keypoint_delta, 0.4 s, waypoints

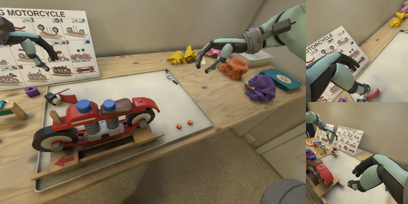R 177 186 332, -50 77 -40, -63 0 78, 19, tips 13 24 105, 17 55 105, 4 55 105. L -295 253 366, 34 94 4, 10 0 -100, 49, tips 13 -9 105, 18 -70 106, 3 -70 105. Base. Head -25 31. Camera 452, 10 73 68, 99 -13 0

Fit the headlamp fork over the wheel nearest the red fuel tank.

R500500500500500499500500499t500500500i500499500m500500500 L501611500500500494500501503t500501500i500500500m500500500
